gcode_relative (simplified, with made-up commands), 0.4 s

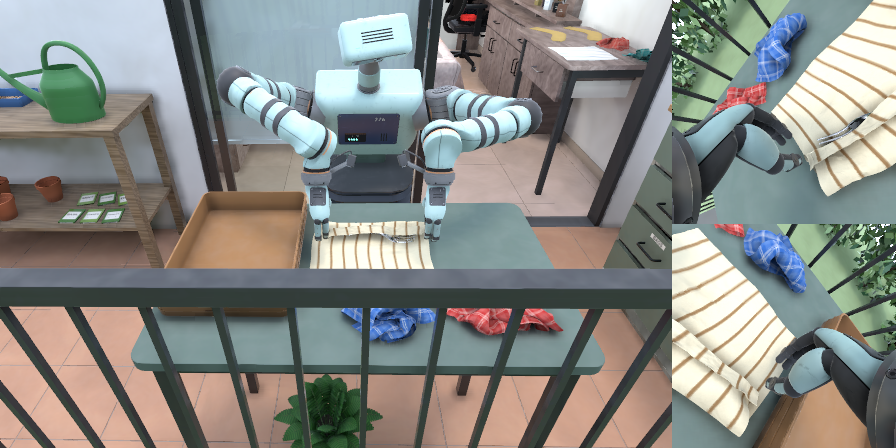R 630 -114 879, -31 0 -95, 95 -1 -31, 24, tips 13 22 105, 18 58 106, 3 58 106. L 629 126 878, -31 1 -95, -95 0 31, 24, tips 12 -21 105, 18 -58 105, 4 -58 105. Base. Camera 1416 -46 1468, -81 -4 -59, -3 100 -2

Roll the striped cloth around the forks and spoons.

T1 G91 G1 X13.0 Y-1.1 Z-1.3 A-0.1 B-2.2 C0.0 S22.5
T1 M100 (thumb) -0.1 1.3 0.0
T1 M100 (middle) 0.0 -1.1 0.0
T2 G91 G1 X14.3 Y-2.2 Z-1.3 A-0.3 B-2.6 C0.0 S22.9
T2 M100 (thumb) -0.1 -1.3 0.0
T2 M100 (index) 0.0 1.1 0.0
T2 M100 (middle) 0.0 1.1 0.0
